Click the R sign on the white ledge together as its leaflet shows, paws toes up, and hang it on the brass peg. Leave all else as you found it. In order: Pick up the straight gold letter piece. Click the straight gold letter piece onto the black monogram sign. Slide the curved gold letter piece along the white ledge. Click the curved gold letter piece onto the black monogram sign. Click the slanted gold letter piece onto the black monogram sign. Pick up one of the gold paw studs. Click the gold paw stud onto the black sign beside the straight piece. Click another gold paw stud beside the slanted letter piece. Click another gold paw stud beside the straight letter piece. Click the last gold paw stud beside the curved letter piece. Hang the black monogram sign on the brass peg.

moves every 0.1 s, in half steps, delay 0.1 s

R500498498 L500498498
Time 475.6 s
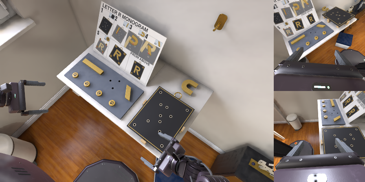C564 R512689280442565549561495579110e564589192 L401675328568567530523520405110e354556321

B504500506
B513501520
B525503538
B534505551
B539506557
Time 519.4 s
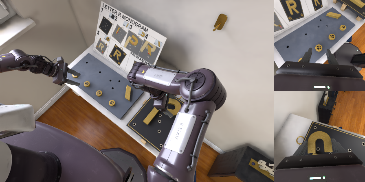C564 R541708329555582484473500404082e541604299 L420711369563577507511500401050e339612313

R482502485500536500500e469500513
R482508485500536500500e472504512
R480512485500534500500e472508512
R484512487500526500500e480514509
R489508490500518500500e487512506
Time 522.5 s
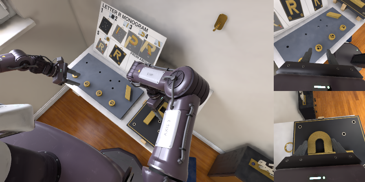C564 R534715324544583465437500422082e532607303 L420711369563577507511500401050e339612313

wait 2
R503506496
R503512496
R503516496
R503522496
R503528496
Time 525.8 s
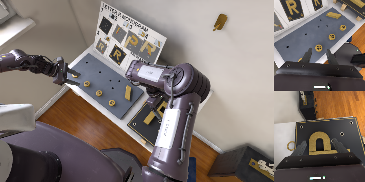C564 R533711325544583466439500421092e531603303 L420711369563577507511500401050e339612313

R476484512498464498460
R476496512500464498460
R476502512500464500460
R478502513500464500469
R476500512500462498500
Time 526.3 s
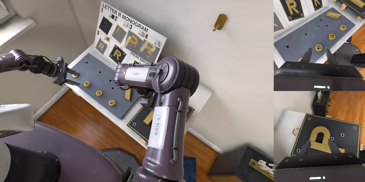C564 R526708330554582482469500405054e523597304 L420711369563577507511500401050e339612313

R476500512500462498500
R474502512500464500500
R475502514500464500500e489506502
R475500514500464498500e491508503
R476500512500464498500
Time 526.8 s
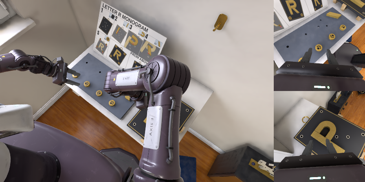C564 R519709334558582502504500400044e518595304 L420711369563577507511500401050e339612313

R474500512500464500500e498504502
R472500512500464500500e502510502
R472502512500464498500e512516502
R474502512500464498500e510514502
R473502514502464500500e500500500
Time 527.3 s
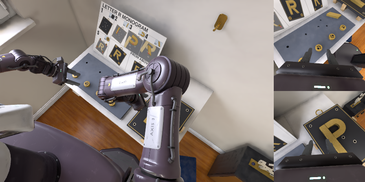C564 R511709338555581521538499408044e518597305 L420711369563577507511500401050e339612313

R471500514502462500500e502502500
R470500511502462498500e512508500
R470502511502464500500e510506500
R472502512500464500500e518510499
R472500512500464498500e520514499
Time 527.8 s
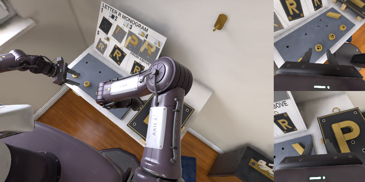C564 R503710342544580540568499427044e520598305 L420711369563577507511500401050e339612313

R470500511502464500500e525516498
R470500511502464500500e525508496
R470500509502464500500e523506496
R470500509502464500500e532508493
R468502509502462500500e527508494
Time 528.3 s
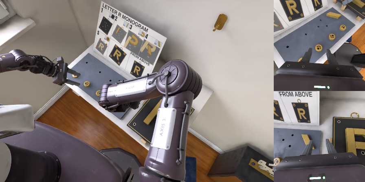C564 R495710346528580553589499454044e526601304 L420711369563577507511500401050e339612313

R470500511502464500500
R470500509502464500500
R470500507502466500500
R477500506500472500500e517494493
R483498503500478500500e526506492
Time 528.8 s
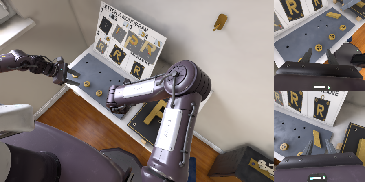C564 R486711349509579561599499486044e531599302 L420711369563577507511500401050e339612313

R492500501e519510495
R496500497500496502500
hold
hold
R500498498
hold
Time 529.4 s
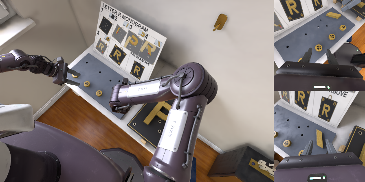C564 R484711349504579561600500493044e535600301 L420711369563577507511500401050e339612313

hold
R502516514502502500500e501528504
R501534529504502501500e512556504
R503546533504502501500e514568502
R503546529e508560501
R504536515502502500500e500544498
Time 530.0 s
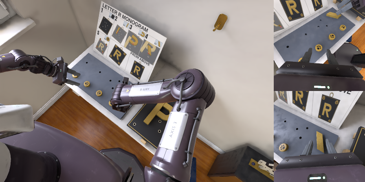C564 R484717355505578562600500492044e537609301 L420710369563577507511500401050e339612313

R502522502502502500460e500530498
R501510496500500500460e502516498
R501504496500500500460
hold
hold
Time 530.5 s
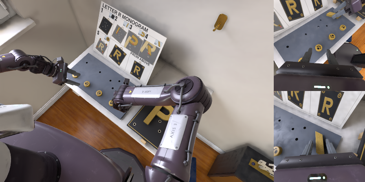C564 R485723357506578563600500491044e537617301 L420711369563577507511500401050e339612313

R500498498500500500469
hold
hold
R500496498
R501482496
R503464494
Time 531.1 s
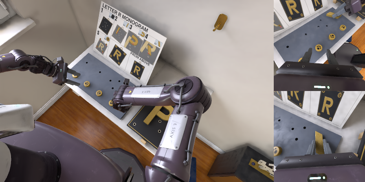C564 R485723357506578563600500491025e537617301 L420711369563577507511500401050e339612313

R510450487
R517444483
R515452482
R510466486
R506480491
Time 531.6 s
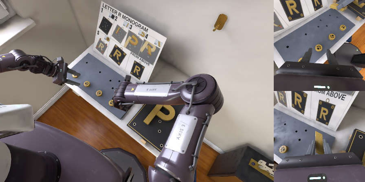C564 R487711354505578563600500491025e543609298 L420710369563577507511500401050e339612313

hold
hold
hold
R518498477
R538498454e529484483
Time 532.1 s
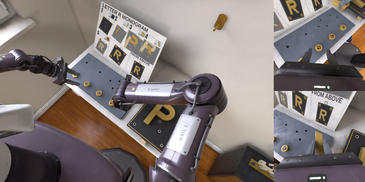C564 R488709353506578563600500491025e544608298 L420711369563577507511500401050e339612313

R556496432
R566496418e570488447
R571498412e594514424
R573498415e602524399
R573498415e597520380
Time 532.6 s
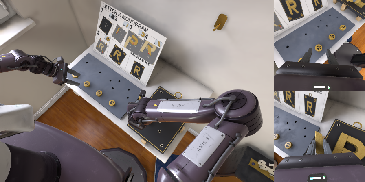C564 R505709333506578562600500491025e561606285 L420710369563577507511500401050e339612313

R571498414e586518358
R564498417500500500500e570520345
R559500427e550524344
R543510446e526528381 Le497512495
R526516468e508526424
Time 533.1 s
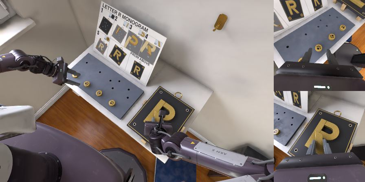C564 R522709312506578562600500490025e582611246 L420710369563578507511500401050e339611314

R514514486e502518462
R505506495e501512482
Re499508494
hold
hold
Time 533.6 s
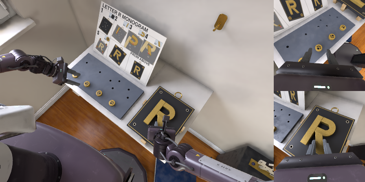C564 R525711309506578562600500491025e583616234 L420710369563577507511500401050e339612313

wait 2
R502504498
R504508499e498512498
R502510498e498514498
R500508498e498514498
R500506498e498512500
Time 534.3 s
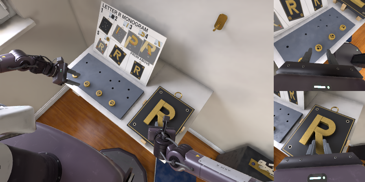C564 R525713309506578562600500491025e583618233 L420710369563577507511500401050e339612313

R501508496e498512498
R500508498e498512498
R500508498e498512500
R500506498e499512496
R501502496
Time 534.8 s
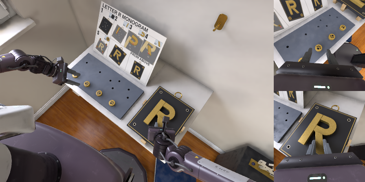C564 R525715309506578562600500490025e583621233 L420710369563577507511500401050e339612313

hold
hold
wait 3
R501506496
R501514496e497514504
R501518496e496520501
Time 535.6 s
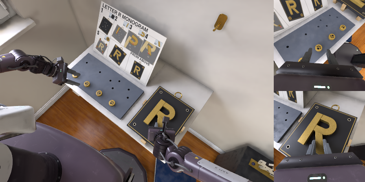C564 R525716309506578562600500491025e583622232 L420710369563577507511500401050e339612313

R501520496e497514504
R501526496e497516508
R501530496e497518508
hold
hold
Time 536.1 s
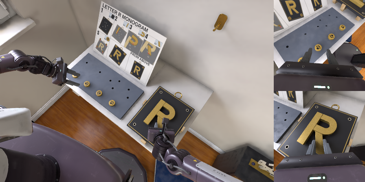C564 R525717309506577564600500490025e582625231 L420710368563577507511500401050e339613313

R501514496e498508498
R501502496e499508484
R501492496496500499500e499504484
R501486496e501498484
R499486496e501494494
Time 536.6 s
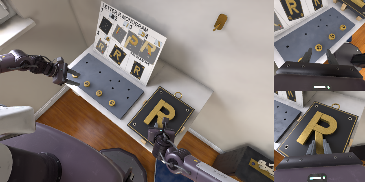C564 R525717309506578563600500490025e582626228 L420711369563578507511500401050e339613313

R500490498
R500492500
hold
hold
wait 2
R500504498
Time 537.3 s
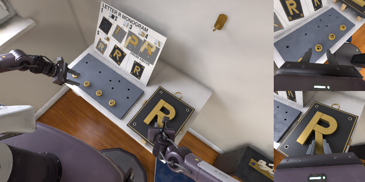C564 R525716309506579561600500490025e582625227 L420710369563577507511500401050e339612313

R500510498502500500515
R500508498
hold
R500500498
hold
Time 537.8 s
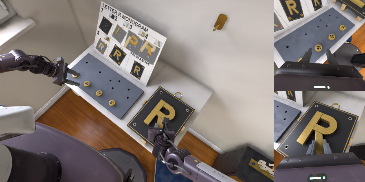C564 R525717309506578563600500490025e582626227 L420710369563577507511500401050e339612313

R501500496500500500500
R501496496 L502500498
R499474492 L516516501
R506452491 L530532503
R540452490500496500500 L534544502
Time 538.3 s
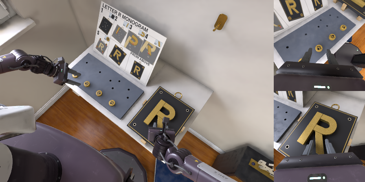C564 R525715309506578563600500490040e582625226 L421712370563577507511500401050e338620311

R576462492502490500500 L534546504502500500500
R600478494502488500500 L524536500
R608488497502488500500 L509522497500500500460
R608492499502488500500 L500512498500500500460
R606492499502488500500 L498504500500500500460
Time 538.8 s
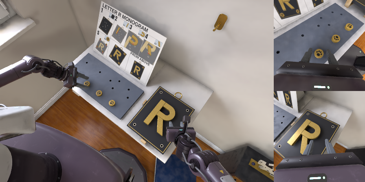C564 R546706308501577564600500498040e578616203 L428723370563577507511500401050e343639310

R606490497502488500500 L498500498500500500460
R606490497502486500500 L500500498500500500468
R608492499504486499500
R608492499504488499500
R604492499502488500500
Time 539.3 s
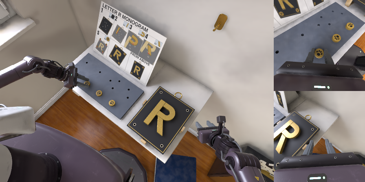C564 R575704308493575565599500511040e574614197 L428723370563577507511500401032e343640310

R597490500502488500500 L498496498
R577492499502492500500 L503478496
R553494499500494500500 L509460495
R527496498 L517458493
L524464490
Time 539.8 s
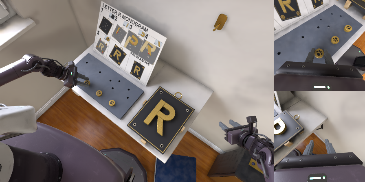C564 R599702307486574565598501520040e577614201 L429719370563577507511500401032e342637310

L517478493
hold
R498498498
hold
hold
hold
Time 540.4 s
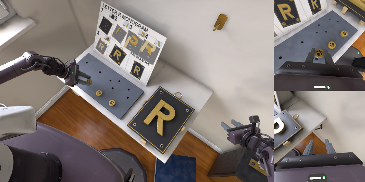C564 R600702307486575565598500520040e577615202 L433714369563577507511500401032e342636311

L498500502
R496500499
hold
hold
hold
L523496494500490500500
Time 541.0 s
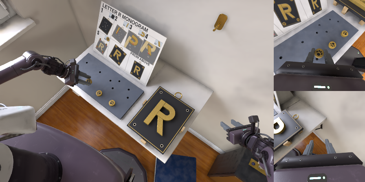C564 R599702308486575565598500520040e577615202 L433714369563577507511500401032e342637311

L551494488500482500500
L574490482502474500500
L589488478502466500500
L595488477500464500500
L597486477500464500500
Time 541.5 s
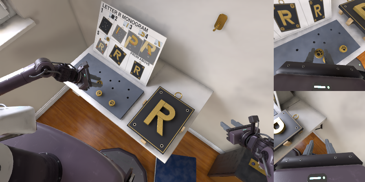C564 R599702308486575565598500520040e577615202 L451713365560577521533500406032e346646310

L597486477500464500500
L595488477500464498500e581584501
L593488477500464498500e592580497
L593488477502464500500
L593490477502464500500
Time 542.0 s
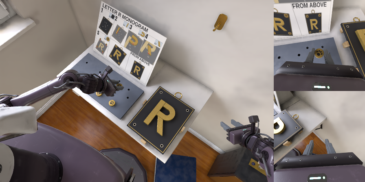C564 R599702308486575565598500520040e577615202 L478709359550577540563500422032e365668311

R498498500 L593492475500464500500
L591494474500464500500
L589498476500464500500
L589500476500464500500
L589498474500464500500
